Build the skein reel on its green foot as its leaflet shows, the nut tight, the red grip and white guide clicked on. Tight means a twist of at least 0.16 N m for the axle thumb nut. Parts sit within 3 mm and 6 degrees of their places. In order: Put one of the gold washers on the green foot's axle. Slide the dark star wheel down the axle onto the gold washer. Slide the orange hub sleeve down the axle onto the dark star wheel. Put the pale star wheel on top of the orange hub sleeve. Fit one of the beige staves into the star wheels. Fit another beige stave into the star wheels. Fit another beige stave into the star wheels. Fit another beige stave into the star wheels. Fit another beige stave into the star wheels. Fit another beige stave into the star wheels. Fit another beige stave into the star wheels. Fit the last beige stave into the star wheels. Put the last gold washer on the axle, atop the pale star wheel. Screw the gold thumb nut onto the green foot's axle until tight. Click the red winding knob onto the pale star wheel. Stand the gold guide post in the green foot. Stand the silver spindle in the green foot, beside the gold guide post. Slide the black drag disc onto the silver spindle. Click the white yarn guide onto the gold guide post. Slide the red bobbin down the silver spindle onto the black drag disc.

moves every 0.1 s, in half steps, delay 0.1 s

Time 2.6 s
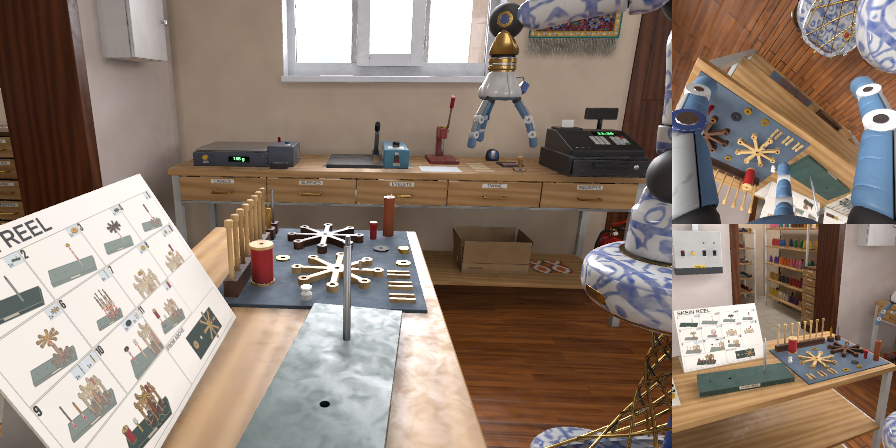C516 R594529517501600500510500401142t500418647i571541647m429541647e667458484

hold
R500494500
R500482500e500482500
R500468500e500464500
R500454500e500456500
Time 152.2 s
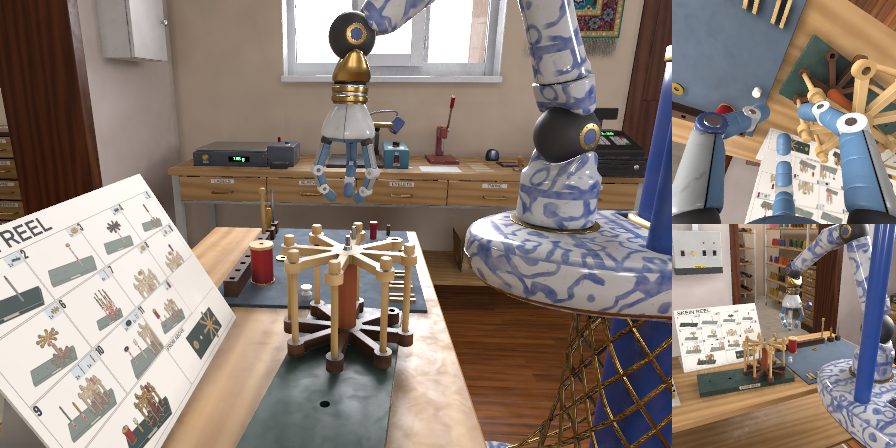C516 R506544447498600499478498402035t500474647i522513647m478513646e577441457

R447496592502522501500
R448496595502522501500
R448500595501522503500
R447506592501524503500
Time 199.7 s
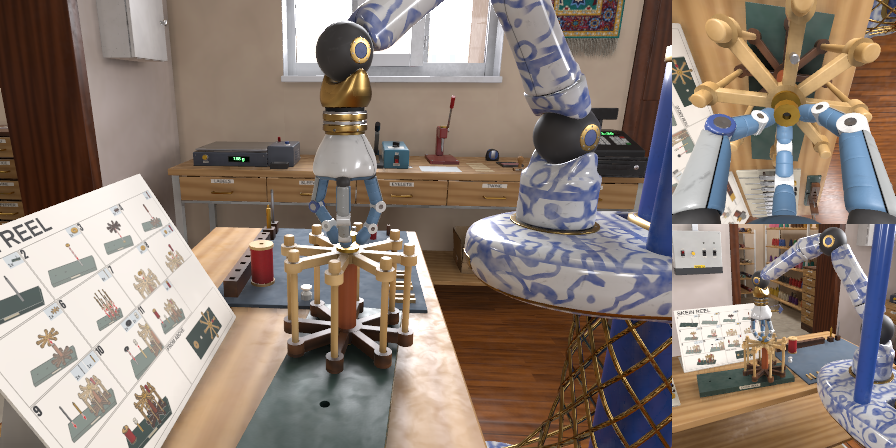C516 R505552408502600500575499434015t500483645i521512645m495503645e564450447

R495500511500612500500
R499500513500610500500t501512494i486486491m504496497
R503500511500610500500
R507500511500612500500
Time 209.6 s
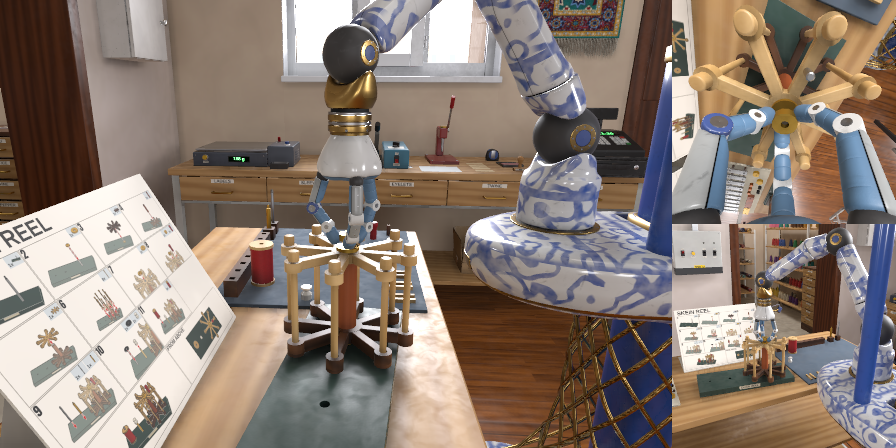C516 R507552410500600499592500460019t500481645i519510646m487504646e562450456

R505500503499614497500
R506500501498614499500
R506498501501614498500
R507498500501616498500
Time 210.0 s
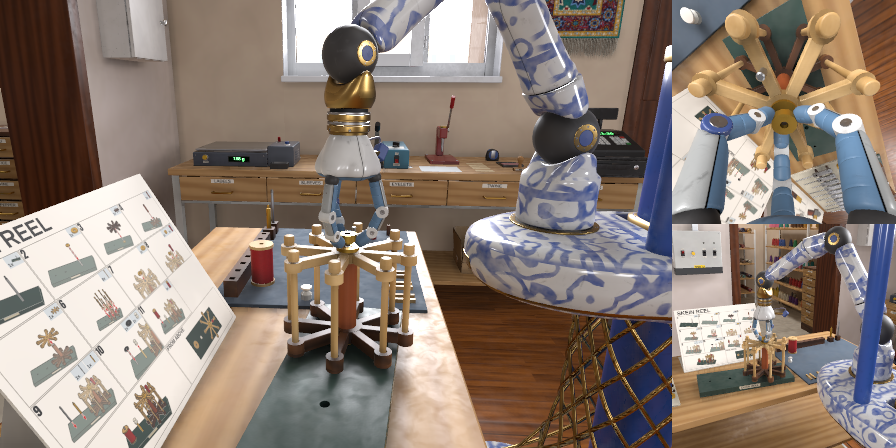C516 R506552411499600499532499405019t500481645i517510646m487504646e564449452

R508500498498614499500
R508500498498612499500
R509500496499614497500t500509496i488493493m519496490
R509498494499614497500
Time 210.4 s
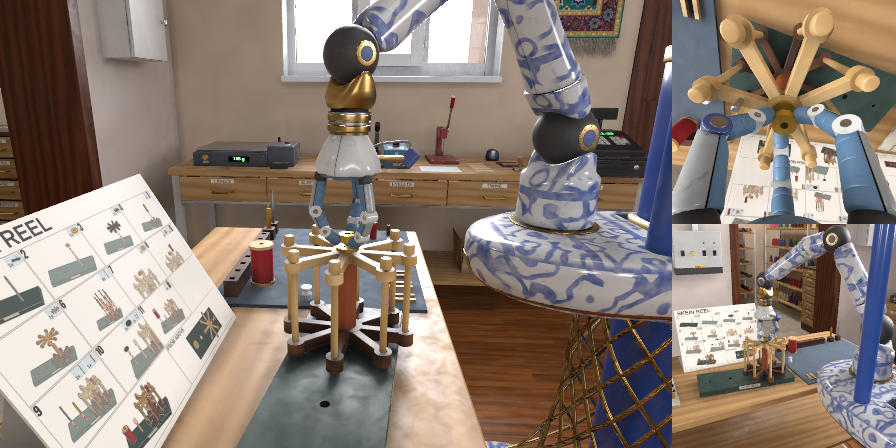C516 R506552412499600499450499413019t500481645i517511645m486504646e567449448

R507498493498614499500
R507500493498614499500
R505500492498614499500
R505498492498614499500i489491494m521496490
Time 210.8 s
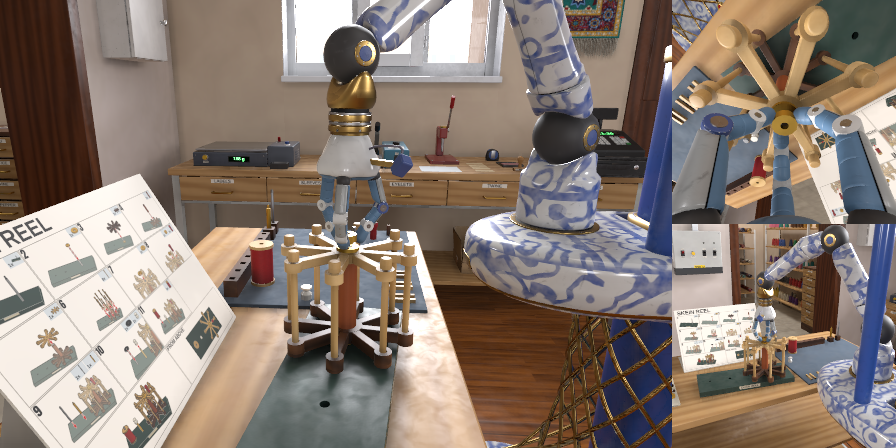C516 R507552412499600500402499480020t500481645i516511645m485504646e569449444

R504498490500614500500
R502500489500614500500
R502500489499614502500
R501498491497614501500
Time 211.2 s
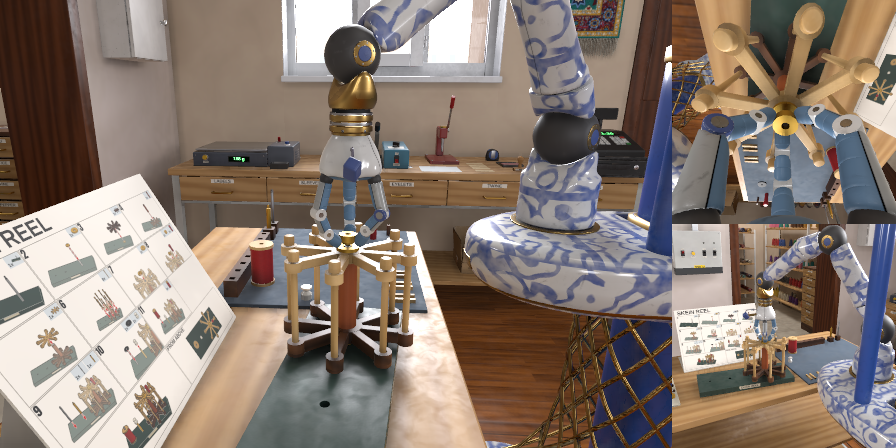C516 R507552412500600501414499551019t500482645i517511646m486506646e571449440

R498498492497614501500
R498500492499614502500t500506497i487490492e514506471
R497500493499614502500i486491492
R497500493499614502500
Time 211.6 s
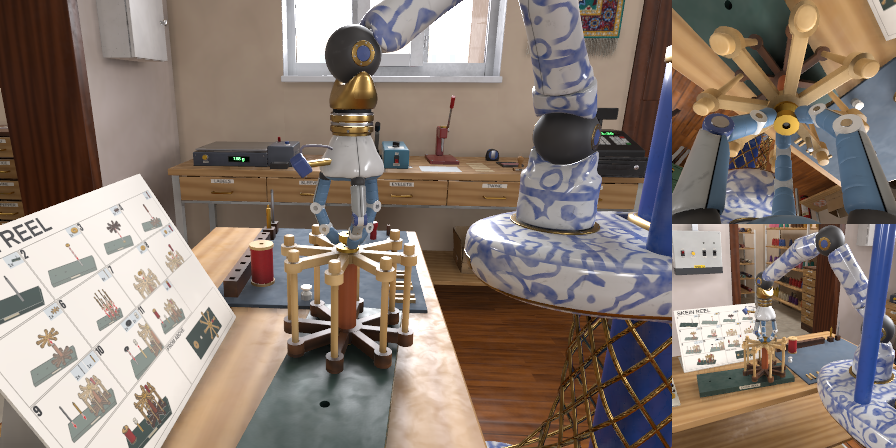C516 R508553411500600501492499600019t500483644i518511646m487507646e573450435

R498498496499614502500e513510468
R497498498499612502500
R497500498500614500500i484492492m518493489
R498500499498614499500e517518454
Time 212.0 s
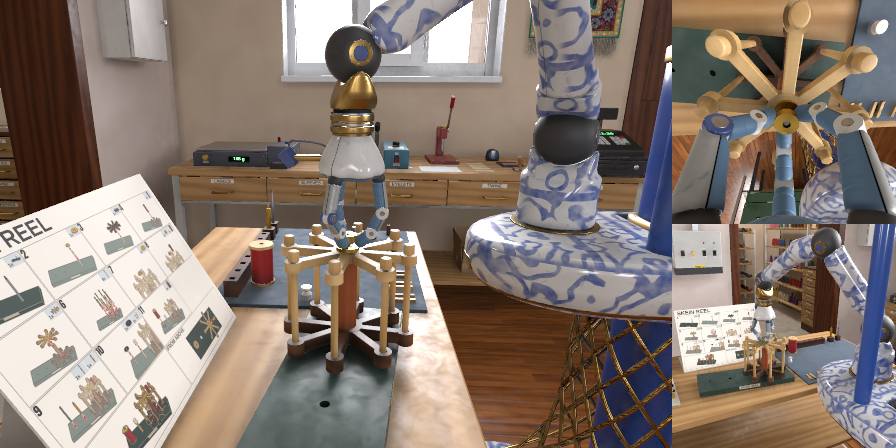C516 R507553411500600500569499573019t500482644i519511646m488507646e576451429

R497498501499584502500i483493492m517493490e521520452
R500498500502540501500
R499498502500510500500
Rt500503499i488496495m513497494
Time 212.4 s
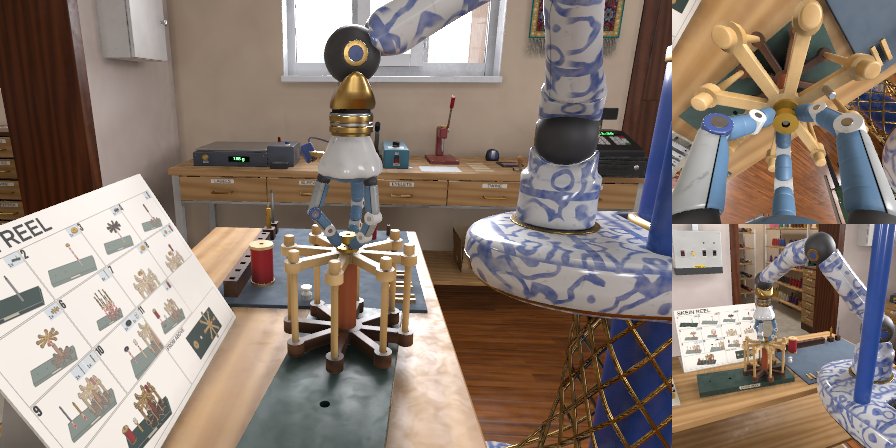C516 R507553411500600500598499522019t500482645i519510646m488506645e579455421

Rm513496494
Rt500502499i494498498m507498497
R501498503500502500500t500501500i500499500m501500500e505504492
Rt500499500i501500500m500500499
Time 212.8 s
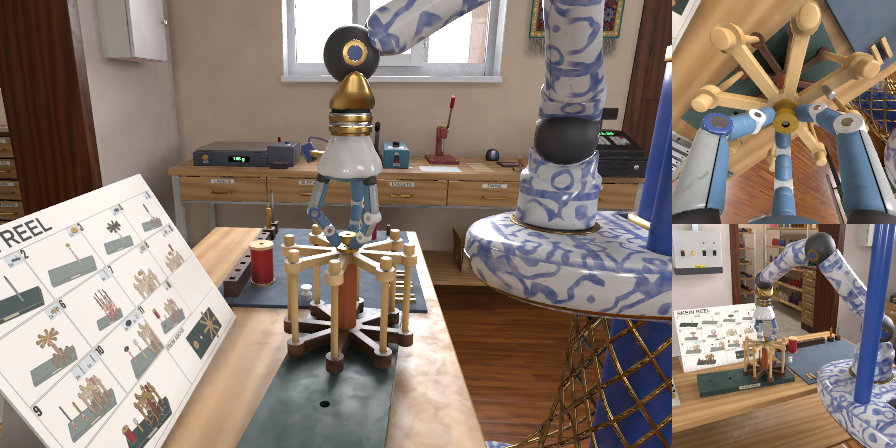C516 R507553411501600500598499521020t500481645i519510646m488506646e579455421

R502500501t500499499i501501499m499501499
R501500503500470500500t500498499i502501499e500500500
R499498502502424501500i502501500m499501500
R499498502502396501500i501501501m499501500
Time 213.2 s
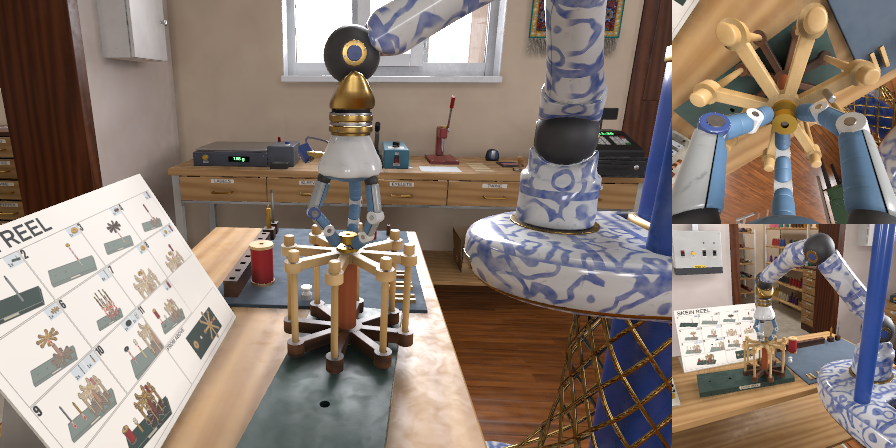C516 R507553411501600500593499536025t500479644i521511646m485507646e580455420

R501500503500388500500i499500500
R499498502500388500500t500501500m501501499
R500498500500388500500
R500498500500388500500m502501499
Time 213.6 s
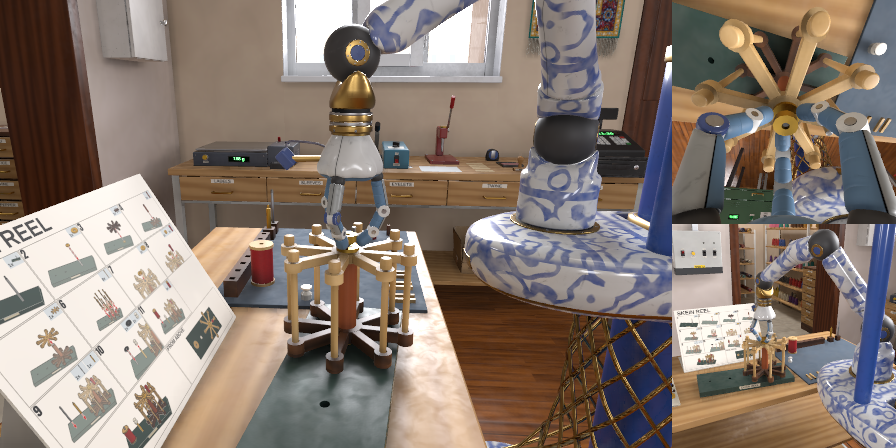C516 R507552411500600500535500594026t500479644i521511646m483508646e577452426

R500500500502388501500t500501500
R500500500502388501500
R500500500500388500500m503500499
R497500501500388500500m504499499
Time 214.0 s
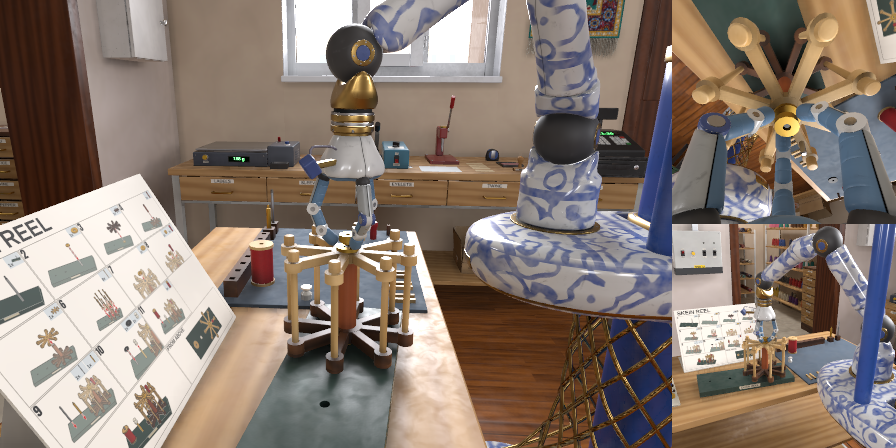C516 R507552411500600501454499589026t500480644i521511646m483508646e575450432

R497500501500388500500m505500499
R498500499501388498500
R498500499501388498500m507501499
R498500499500388500500
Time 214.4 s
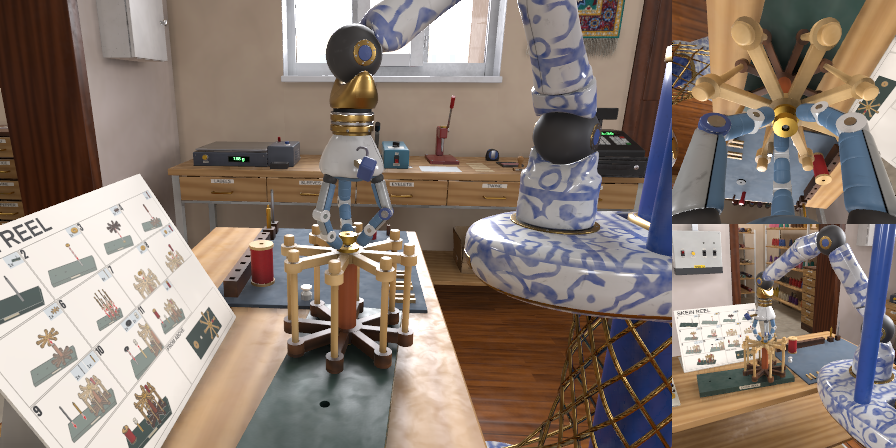C516 R507552411499600501406499534026t500480644i521511646m482507646e572449437

R501500498500390500500m508501498
R501500498500388500500m508501498
R500500496500388500500m508501497
R502500497500388500500m509501497
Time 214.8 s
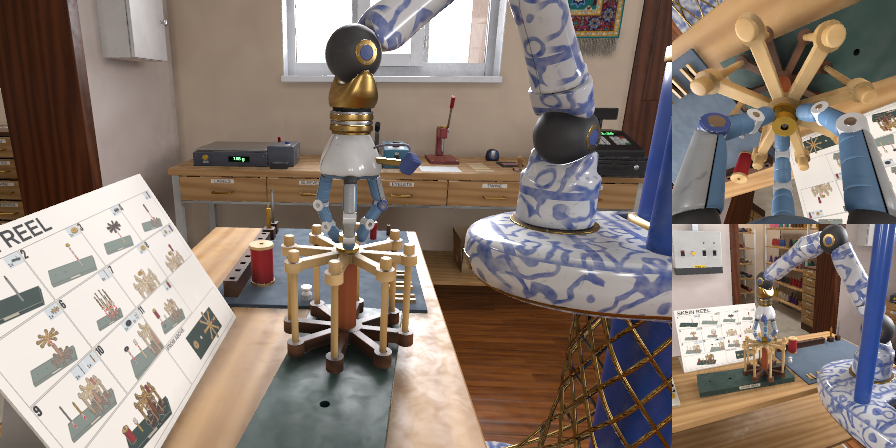C516 R507552412499600500412499453026t500480644i521511646m483508647e570448442

R502502497501388498500
R502502497501388498500
R504500498500388500500
R504500498500388500500m508500497e493500512
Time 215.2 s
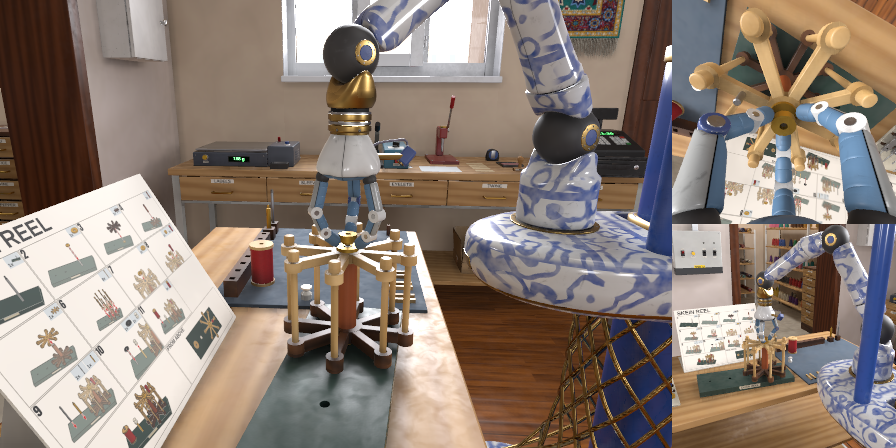C516 R506552411500600500487499401026t500479645i521511646m484508646e568448447

R504500498501388498500
R504502498501388498500
R504502500500388500500m507499497
R503500502500388500500
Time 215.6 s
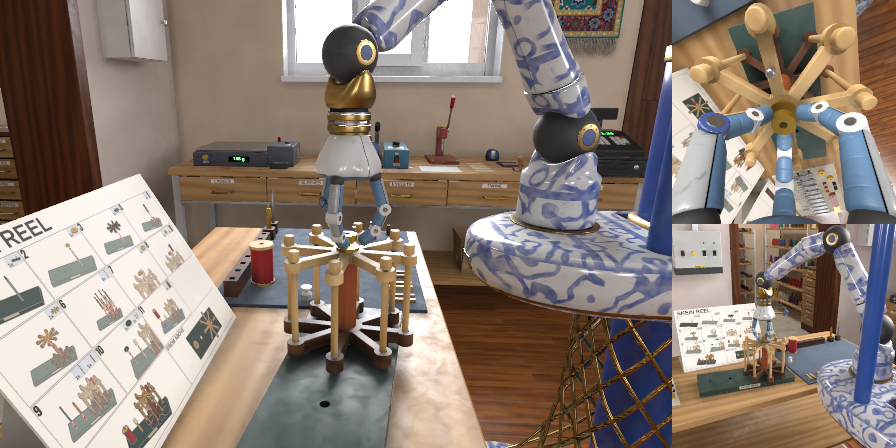C516 R507552411500600499566499425025t500479645i521511646m486509645e565449450

R503500502502388501500t500502500m505498498
R503500502502388501500
R503500502501388498500
R502502504501388498500
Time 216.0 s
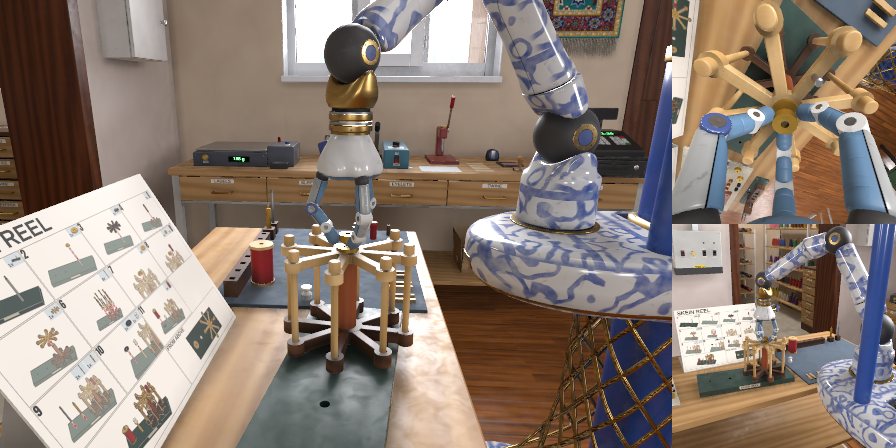C516 R507552411500600500600500499024t500480645i521511646m486508645e563449454

R501502503500390500500t500501499m505499498
R501500506500418500500t500500499e480512532
R500500504500462500500m505499498
Ri500499500
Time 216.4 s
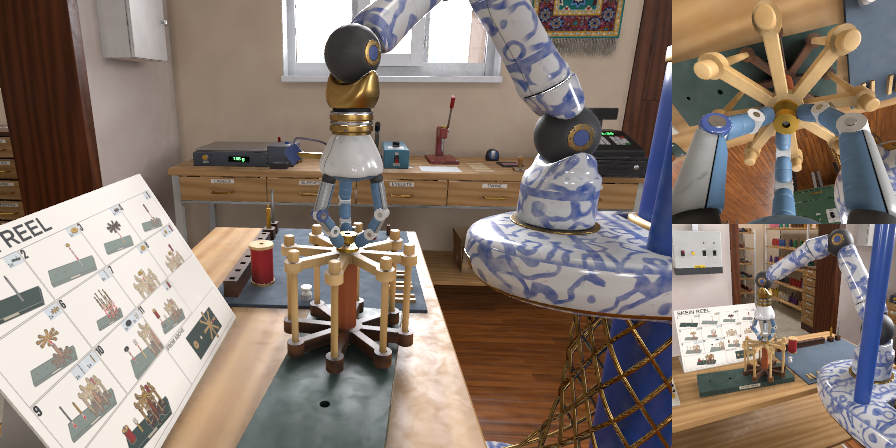C516 R507552411500600500578500562024t500480644i521512646m485507645e559451460

Rm505499498
Rt500496502i501501501m503501500
Rt500500503i497499501m500502501
Rm499502501e493504507
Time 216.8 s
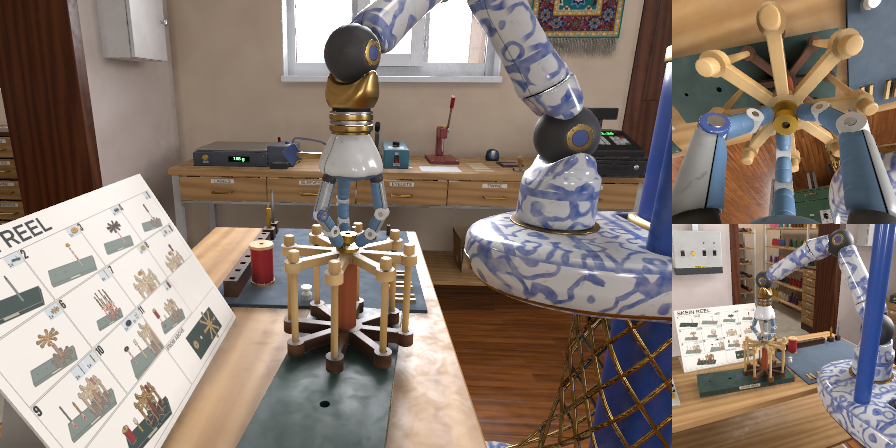C516 R507552411500600500577500563027t500478645i522512646m485509646e559452461

Rt500504500i495498500
Rt500506500i495497500m499500500
Rt500506500i497499500
Rt500503499i495497498m505497498
Rt500507496i489493494m512493495
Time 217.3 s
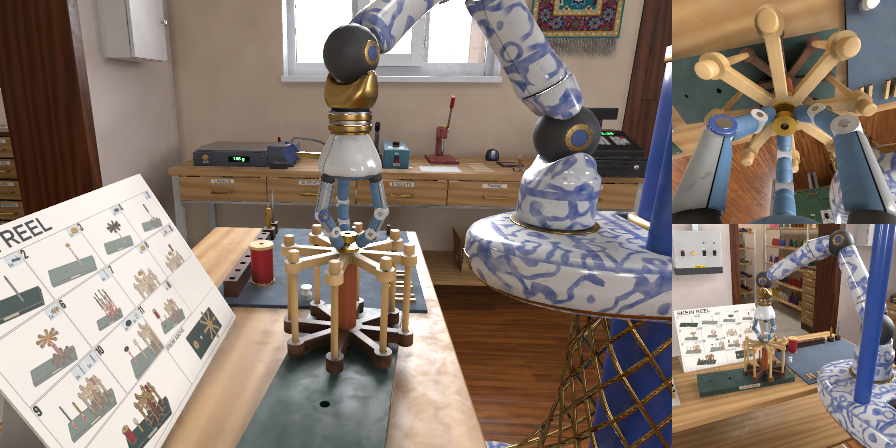C516 R507552411500600500578500563023t500482648i518511648m484510647e558452462

Rt500512493i483490490m517490491
R500502500500528500500t500513493i483490490
R500500500500574500500t500510495i486492493m513492493e505498492
R500500500498604499500t500509496i488493494m511492494
R500500500498612499500t500510495i486493493m512491493
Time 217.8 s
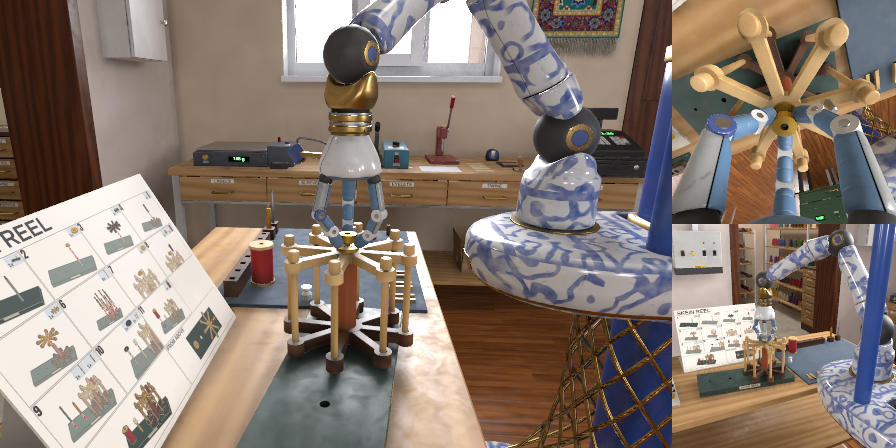C516 R507552411500600500591500541020t500482646i517509646m486509646e559452461

R501500498501612498500t500512494i484492492m513490492
R503500499501610498500t500513494m514490492
R502500501500612500500
R502500501500612500500
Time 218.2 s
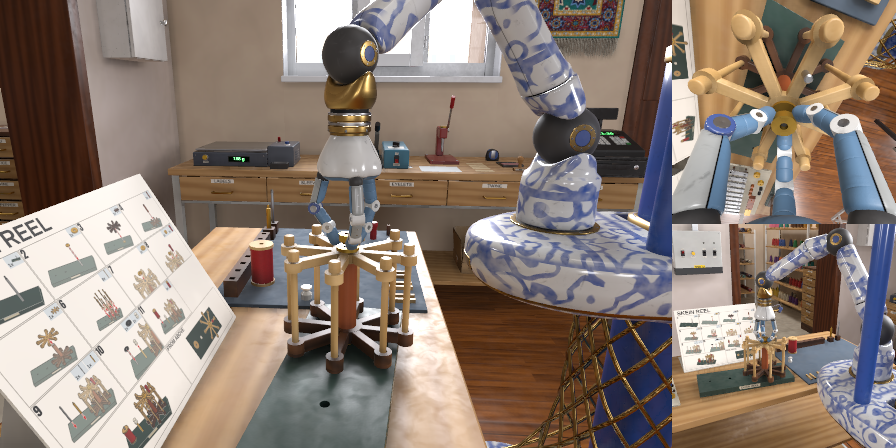C516 R507552411501600500595499469020t500481646i517509646m486509646e561450457

R503500499500612500500
R503500499498612499500
R503500499498612499500
R503500499500612500500
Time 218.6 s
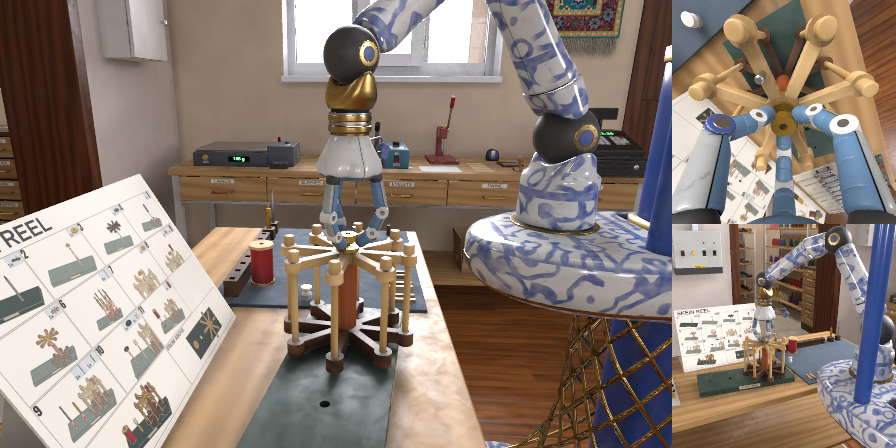C516 R507553411500600499530499405020t500481646i516509646m486508646e564449453

R503500499500612500500
R504500498498612499500
R504500498498610499500
R504500498498610499500
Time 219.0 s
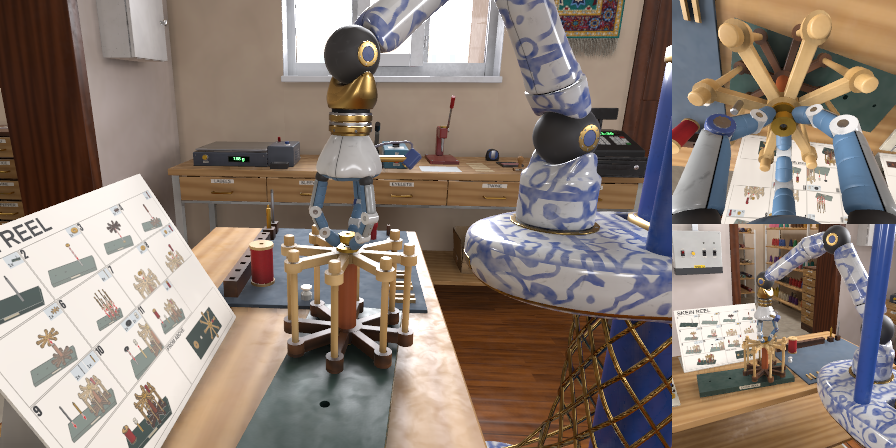C516 R507553411499600499448499414020t500481646i516509646m485508646e567449448

R504500498498612499500
R504500498500612500500
R504500498500612500500
R503500495498612499500
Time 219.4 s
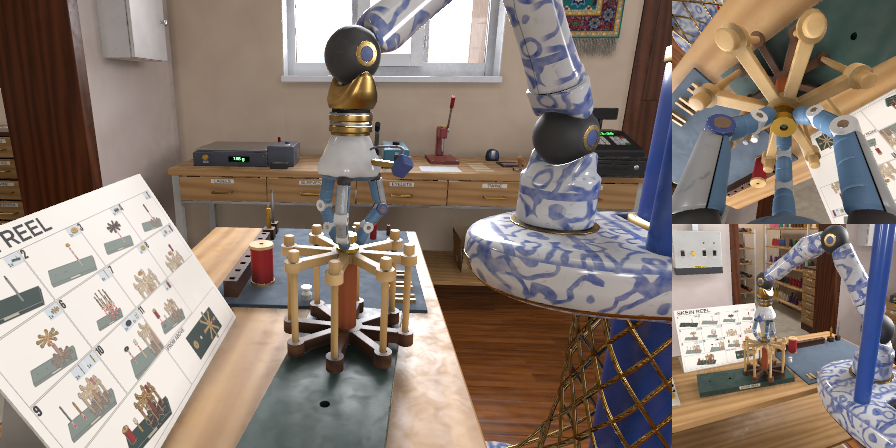C516 R507553412499600500402499481020t500482646i516510646m485509646e569449444

R502500497498612499500i487490492m515490491
R502500497498612499500
R502500497500612500500e512502472
R502500497500612500500
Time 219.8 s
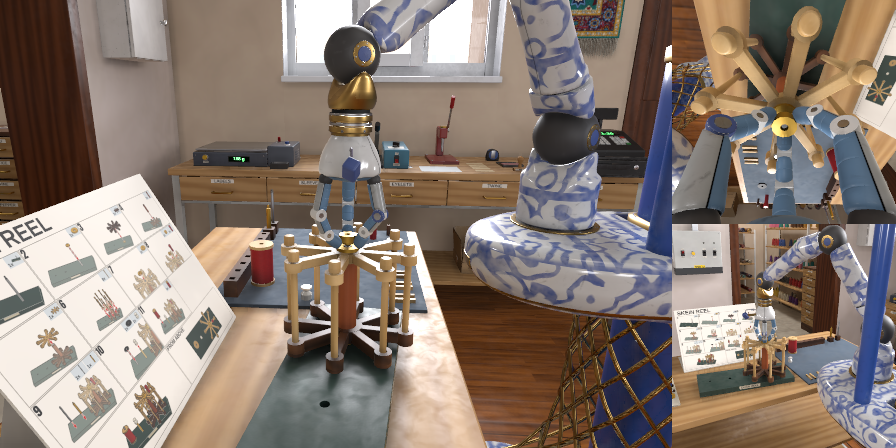C516 R507553412500600500414500552020t500482646i516510646m485509646e571449440

R500500496500612500500
R500500496499612502500
R500500496499612502500i485490491m514488491
R502500497500612500500
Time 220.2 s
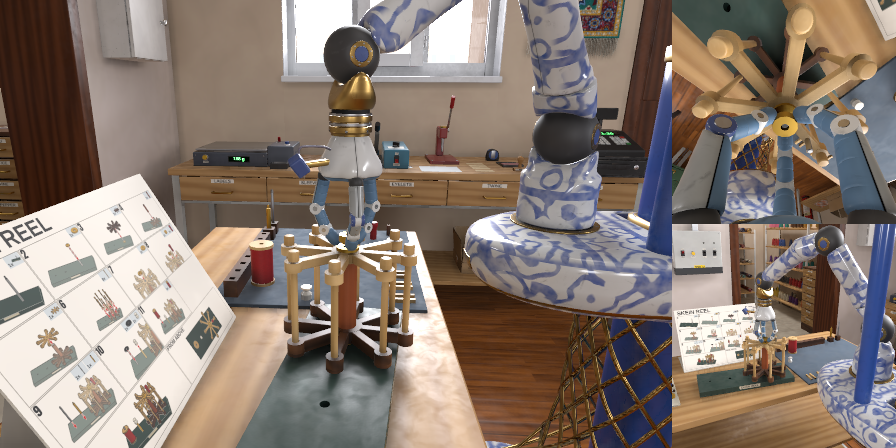C516 R507553412500600501482499598020t500483646i517510646m486510646e573450435

R501500498498612499500e516510467
R501500498500612500500
R501500498500612500500
R501500498500610500500e518516459
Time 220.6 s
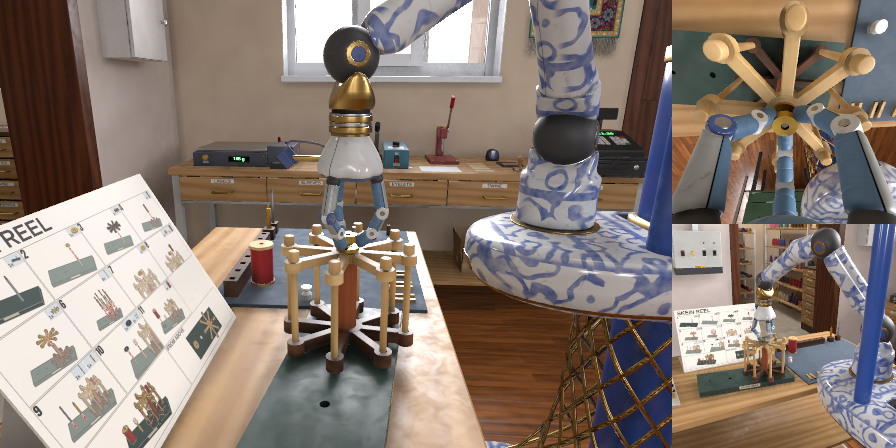C516 R507553411501600500570499572020t500482646i518509646m486509646e576452429

R501500498500582500500e519520455
R501498498500536500500
R501498498500508500500i483493492m512489493
hold
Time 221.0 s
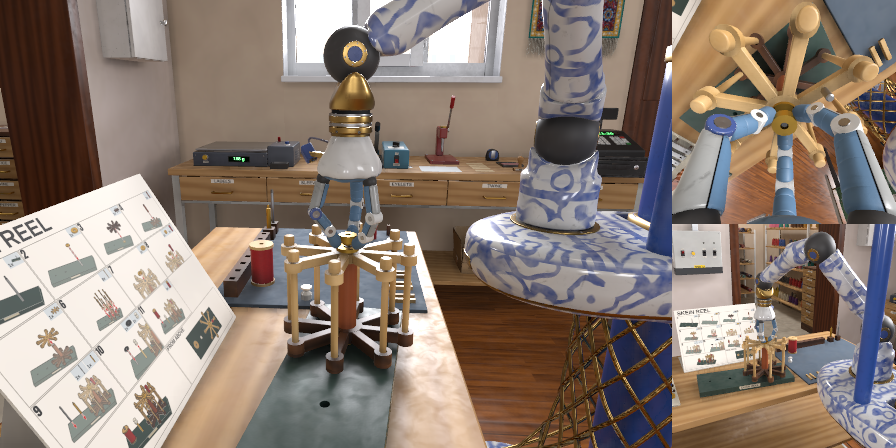C516 R507553411500600500598500521020t500482646i518508646m487509646e579454422

Rt500512494i484493492m511490493
Rt500506498i492496497m505495497
R500500500500500500500t500499500i500499500m500500499e504504490
Ri501500500m499500500e505506489
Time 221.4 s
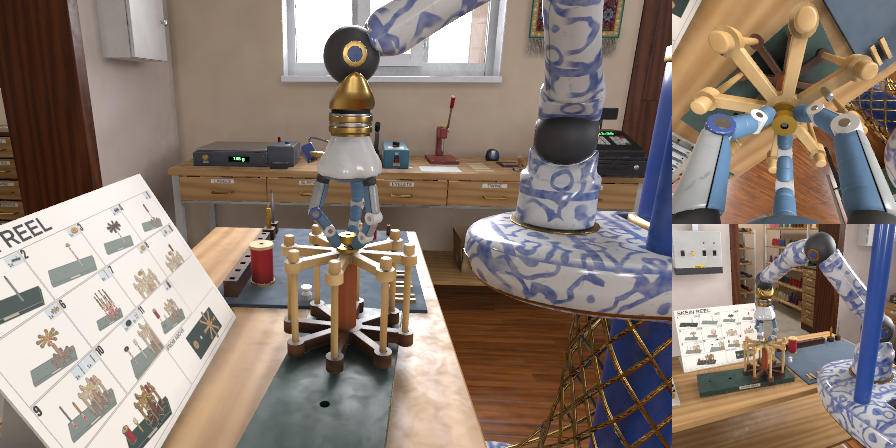C516 R507553411500600500598500521020t500482646i518509646m487509646e579455421

R501500498t500499500i501501500m499500500
R500498500500470500500t500498500i501501500m498501500e500500500
R500498500500424500500t500497500i502502500m497502500
R501500503500396500500t500496500i503501499m497502500
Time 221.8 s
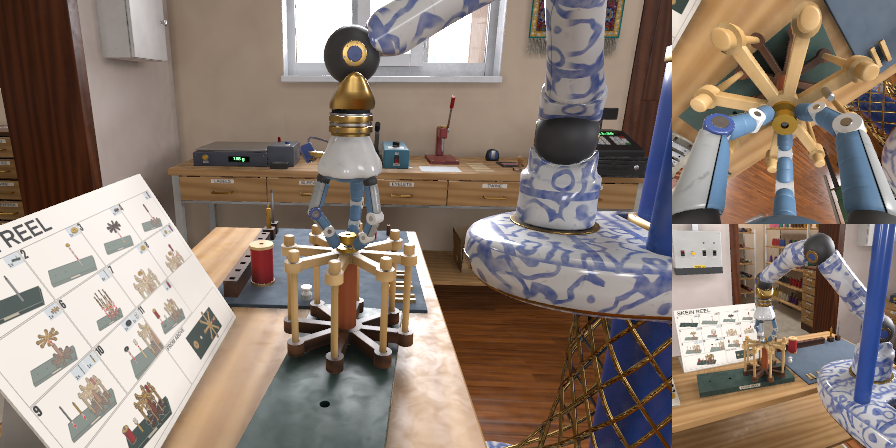C516 R507553411500600500597500523024t500479647i520510647m485510646e580455420

R501500503500388500500t500498500
R500498500502388501500i501501499m497501500
R500498500502388501500i499501500m497501500
R500500500500388500500t500499500
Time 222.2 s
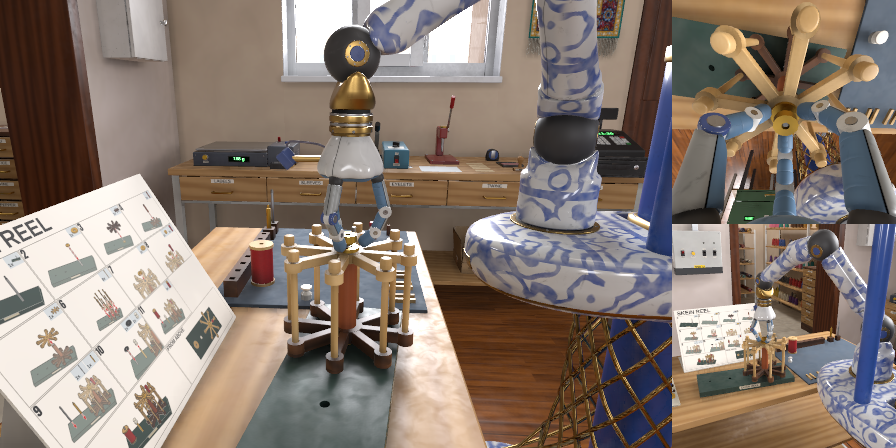C516 R507553411500600500554500584031t500476647i523511646m482512646e577452426

R499500502500388500500m498500501
R500498500500388500500
R500500500500388500500
R500500500500388500500
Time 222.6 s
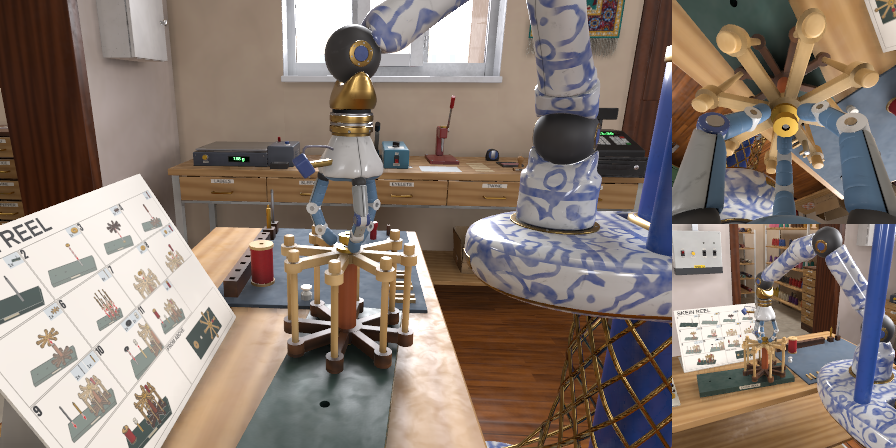C516 R507553411500600500473499596033t500475647i522512646m479512647e575450432

R499500502502390501500
R502500501502388501500
R502498501501388498500
R500498500501388498500
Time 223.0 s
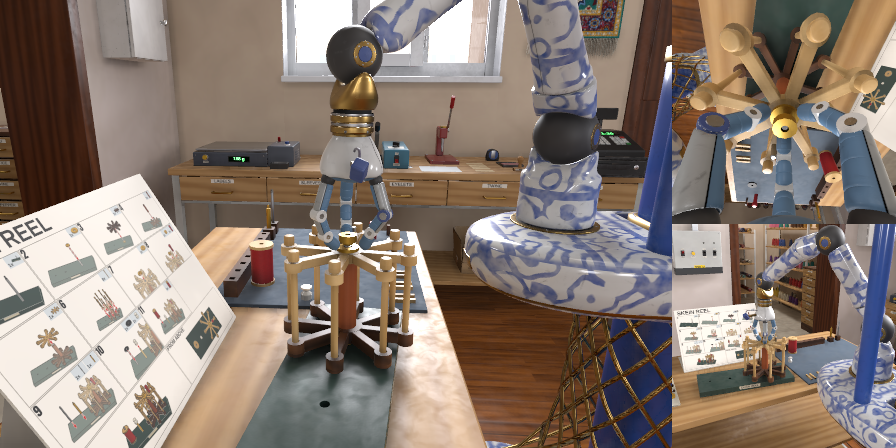C516 R507553411499600500406499534033t500475647i522512646m479512647e573449437

R497500501500390500500
R499500502500390500500
R502500501500388500500
R500500500500388500500
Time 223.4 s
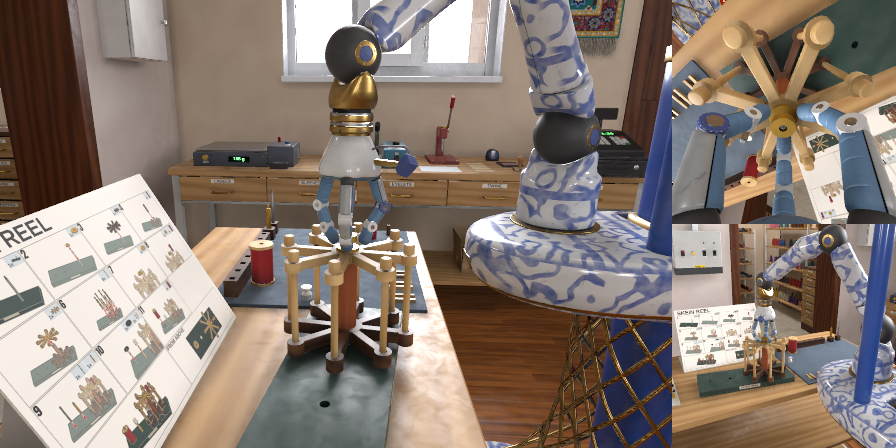C516 R507553411499600500407499462033t500475647i522512646m479512647e570448442

R500500500502390501500
R500500500502390501500
R500500500501388498500
R500500500501388498500e490502513
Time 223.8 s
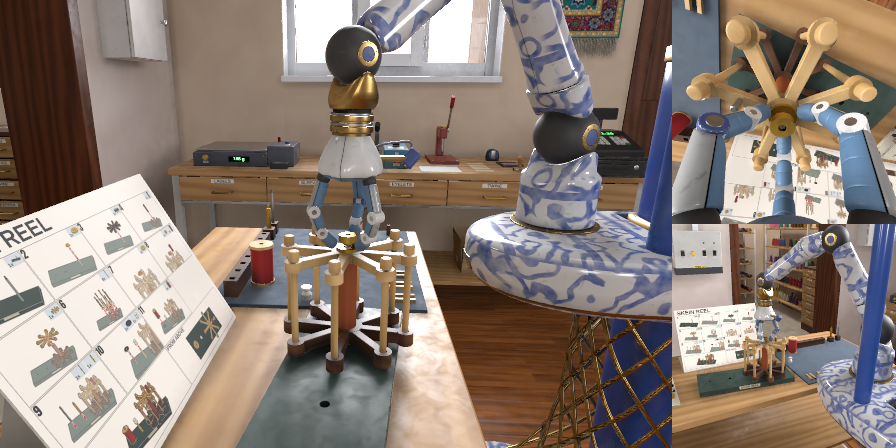C516 R507553411499600500476499403033t500475647i522512646m479512647e568448447

R500500500500388500500
R500498500500388500500
R499500502500388500500
R500500500500388500500
